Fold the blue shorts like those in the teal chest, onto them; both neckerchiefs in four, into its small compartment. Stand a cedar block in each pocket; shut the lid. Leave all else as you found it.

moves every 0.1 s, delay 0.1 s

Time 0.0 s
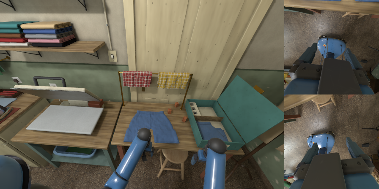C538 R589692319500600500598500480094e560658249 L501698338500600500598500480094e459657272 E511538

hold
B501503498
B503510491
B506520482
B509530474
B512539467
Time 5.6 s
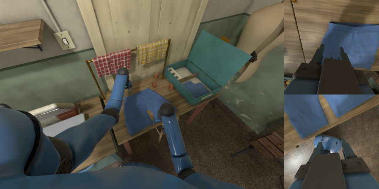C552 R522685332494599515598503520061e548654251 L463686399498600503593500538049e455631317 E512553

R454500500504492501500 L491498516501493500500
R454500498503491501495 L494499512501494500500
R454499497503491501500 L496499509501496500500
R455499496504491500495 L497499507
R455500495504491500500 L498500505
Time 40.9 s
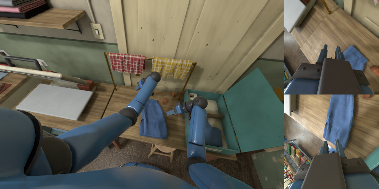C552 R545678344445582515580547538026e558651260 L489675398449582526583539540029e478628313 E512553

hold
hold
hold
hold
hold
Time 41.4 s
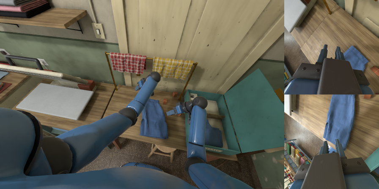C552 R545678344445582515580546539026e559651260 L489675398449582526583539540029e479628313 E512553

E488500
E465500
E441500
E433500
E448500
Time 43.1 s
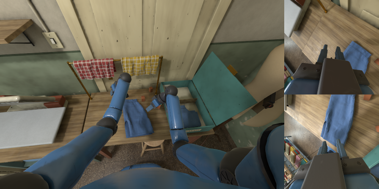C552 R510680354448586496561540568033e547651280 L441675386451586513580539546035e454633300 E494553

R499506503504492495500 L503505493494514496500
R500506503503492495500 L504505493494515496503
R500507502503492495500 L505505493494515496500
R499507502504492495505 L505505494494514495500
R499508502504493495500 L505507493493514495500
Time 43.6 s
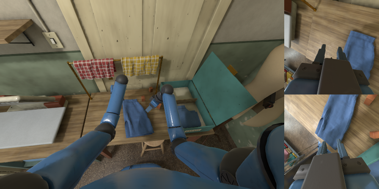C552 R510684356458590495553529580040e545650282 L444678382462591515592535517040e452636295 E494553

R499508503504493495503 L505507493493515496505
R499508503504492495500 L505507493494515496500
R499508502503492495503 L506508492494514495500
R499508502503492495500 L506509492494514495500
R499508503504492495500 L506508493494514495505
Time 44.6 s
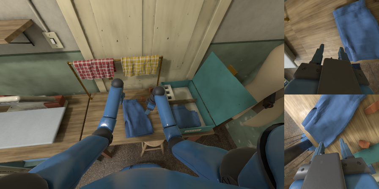C552 R508694359476597497529510595055e541649284 L450687374485599508589517458054e449640290 E494553

R498511503502493496500 L508512492498516497503
R497511502502493497500 L509513492499516497500
R496512502502493497505 L510514492499516497500
R496513503501493497500 L510515492498516497500
R496513503501492497503 L510516491498516497505
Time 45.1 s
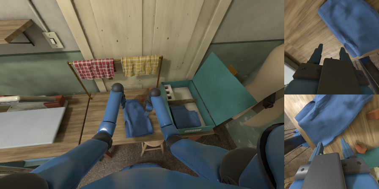C552 R507700360483598497516506599060e539648286 L455695370493599508573510432058e449643286 E494553

R496514502502492496500 L511517492499516497500
R495514502502493497500 L512518491499516497503
R494514502501493497500 L512519491499516498500
R494514502501493497505 L512520491499516497500
R494515503502493497500 L513521491498516497500
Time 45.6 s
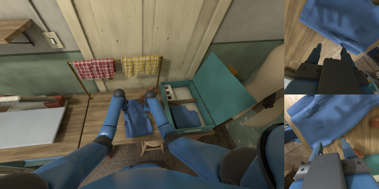C552 R504708362489599497502503600067e536646288 L462705365500600506548505413066e449645282 E494553

R494516503502493496503 L513521491498516497505
R494516502502492496500 L513521491499516497500
R494516502502493497500 L513521491499515497500
R495513501501494498500 L511517493499512498500
R497509501501496498500 L508512495499509499500
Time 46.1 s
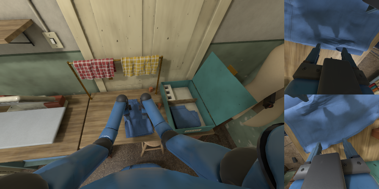C552 R501717363496600499488500599071e533644291 L469717360507600502521500402071e450645281 E494553

R498504501 L505506497500505499500
R499501500500499500500
L500500499
hold
hold
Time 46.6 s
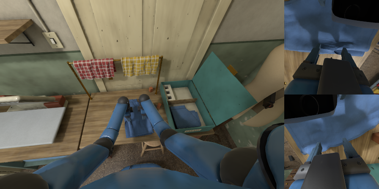C552 R500719363497600500485500599071e532644292 L470719359508600501515500401071e451645281 E494553

hold
L499499500
hold
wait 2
R499504499 L499504500
R498510499 L499510500
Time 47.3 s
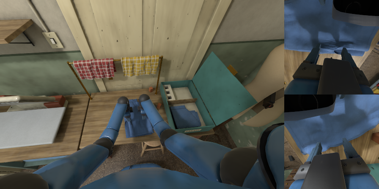C552 R500719363497600500485500599071e532644292 L470719359508600501515500401071e450645281 E494553

R498514499 L499515500499500500500
R498516500500501500500 L499517500
R498516500 L499516500
R498513500 L499513500
R499509499 L499509499
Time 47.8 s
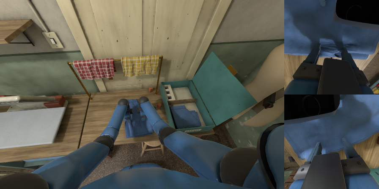C552 R499728363497600499486500599071e531642294 L469727359508600500515499401071e451644284 E494553

R500505500 L499505499
R500502500 L500502500
hold
hold
hold
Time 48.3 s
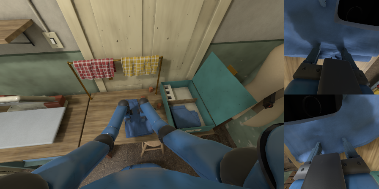C552 R498730363497600500486500599071e530641295 L469730359508600500515499401071e451643285 E494553

R500501500 L500501500
R500502500 L500502499
R500503500
R500503500 L500502500
R500503500
R500503500 L500501500
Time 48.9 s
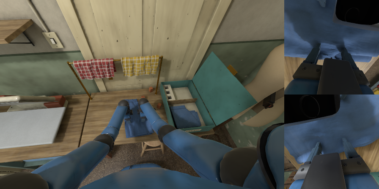C552 R498731363497600500486500599071e530641296 L469730359508600500515499401071e451643285 E494553

R500504499 L500501500
R500503499 L500502500
R500503500 L500502500
L500502500
L500503500
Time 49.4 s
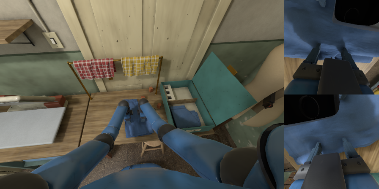C552 R498732363497600500486500599071e529640297 L469731359508600501515499401071e451643286 E494553

hold
R500503499500500500493 L500502500500501500493
hold
L500502500
R500503500500500501504 L500503500499500500504
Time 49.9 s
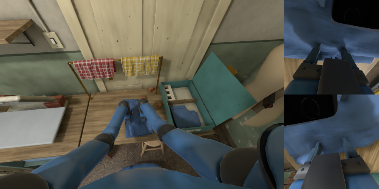C552 R498732363497600500486500599067e529640297 L469732359508600501514500401071e451643286 E494553

hold
R500503500500500500500
R500503500500500500494 L500503499500500500496
hold
L500503499499500500495
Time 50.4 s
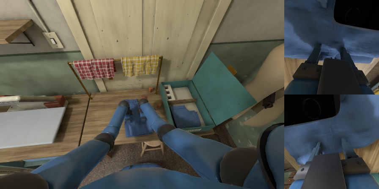C552 R498732363497600500486500599064e530640297 L469732359508600501514500401065e451643286 E494553

hold
hold
L500504499
R501504499500500500495 L500504499499500499494
L500503499
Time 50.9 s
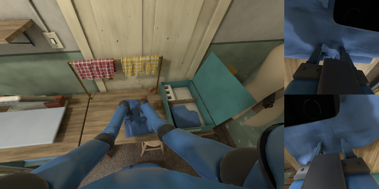C552 R498732364497600500486500599055e530640297 L469732360508600501514500401055e451643287 E494553

R500503500
L500504499
R501503500500500500494 L500504499500500500495
hold
L500504498499500500500
hold
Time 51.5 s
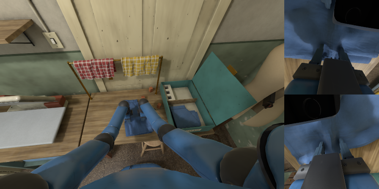C552 R498732364497600500486500599049e530640297 L469732360508600502514500401050e451643287 E494553

R500504499500500500495 L500503498499500500493
R500503499
L500504499
hold
R500503500500500500494 L500504499499500500496
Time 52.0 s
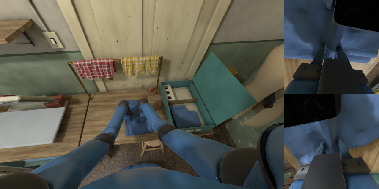C552 R498732363497600500486500599045e530641297 L469732360508600501514500401044e451643287 E494553

R500504500 L500503499
hold
hold
R501503500500500500495 L500504499499500499493
hold
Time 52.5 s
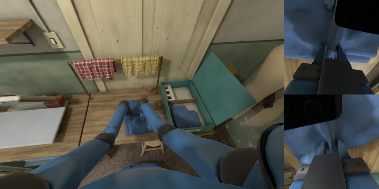C552 R498732364497600500486499599035e530640297 L469732360508600501514500401034e451642287 E494553

R500504500
hold
R501504499500499500494 L499503498499500500496
hold
R500504500499500500500 L500504499
hold
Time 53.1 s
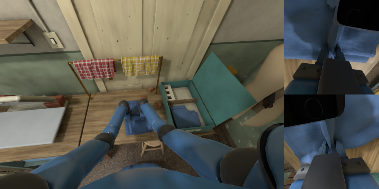C552 R498732363497600500486499599030e529640297 L469732360508600501514500401031e451642287 E494553

R501505499500500500494 L499504499500500500493
R501504499
hold
hold
R501504499499500500494 L500504498499500500495
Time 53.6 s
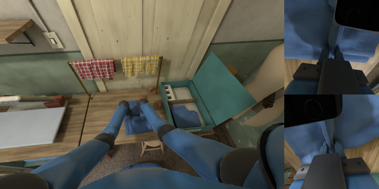C552 R498732364497600500486499599025e530640297 L469732360508600501514500401025e451643287 E494553

hold
R501505500500500500500
hold
R501504499500500500494 L499504499499500500494
hold
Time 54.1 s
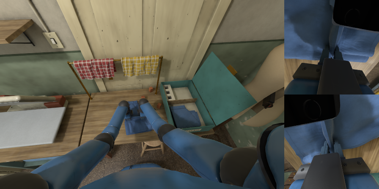C552 R498732364497600500486499599016e530640297 L469732360508600501514500401016e451643287 E494553

hold
hold
R501504500500500500494 L500504498499500500494
hold
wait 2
R501504499499500500494 L500504498499500500494
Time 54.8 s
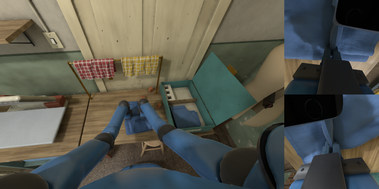C552 R498732364497600500486499599013e530641297 L470732360508600501514500401013e451643287 E494553

hold
R500504500500500500495 L499504498499500500494
R500504500500500500495 L499504498499500500494
L500505498499500500494
hold
hold
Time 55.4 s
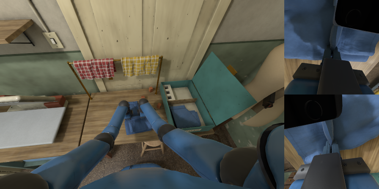C552 R498732364497600500486500599008e530640297 L470732360508600501514500401011e451642287 E494553

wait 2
R501502500 L499502498
R501499500 L499500498
R501495500 L499496499
R501491499 L499491499
R501488499 L499487499
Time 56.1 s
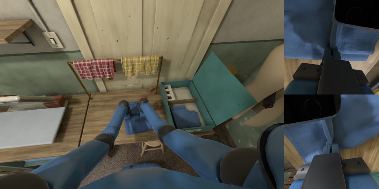C552 R499730363497600500486500599008e531642294 L469730359508600500514499401011e451643285 E494553

R501486499500499499500 L499486499
R501484500 L499485499499499500500
R500483500 L499483499
R500481500 L499481500500500500500
R501479500 L499479501
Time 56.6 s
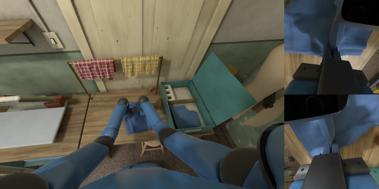C552 R498722363497600500485500599008e532644292 L469722359508600500515499401011e450645282 E494553

R501477500 L499477500
R501477500 L500477499
R501480500 L500480499
R501485500 L499485500
R500492500 L499492501
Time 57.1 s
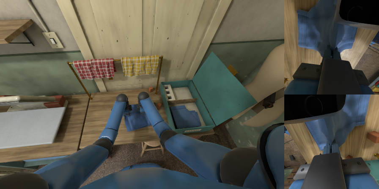C552 R499710363497600500485500599008e532645290 L469710359508600500515499401011e450646280 E494553

hold
hold
hold
R501494500 L500494500
R501488500501501501500 L500488500502501501500
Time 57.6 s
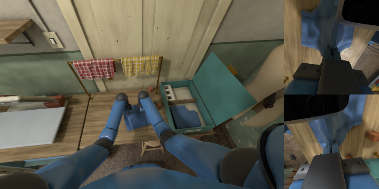C552 R498709363497600499485500599008e532645290 L469709359508600500515499401011e450646280 E494553

R501483500502502501500 L500482500503501501500
R500478500503502500500 L500478501503501500500
R500475501503502500500 L500475501503502500500
R500474501503502500500 L500474502504502501500
R500474502503502500500 L500474503504501501500
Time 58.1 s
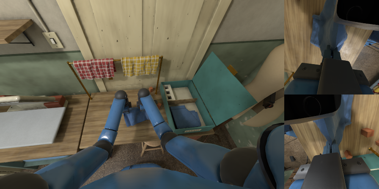C552 R498698363496600504489495599008e533646288 L469698360508600505512505401011e450647278 E494553

R500474502504501500500 L500473503503501501500
R500473502504501500500 L500473503504501501500
R500472502504501501500 L499472504505501500500
R500471503506501501500 L499472504506500500500
R500471505507501501500 L499471505506500501500
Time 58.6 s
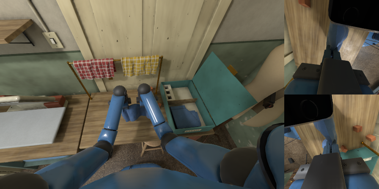C552 R498683364495599512491487599008e533646287 L469683361507599514510513401011e450647278 E494553

R500471506507500500500 L499470506507500501500
R499471507507500500500 L499470508507499501500
R499470508508500501500 L499470508507499501500
R500470509507500501500 L499470508507499501500
R500475508506501500500 L500475507506500501500
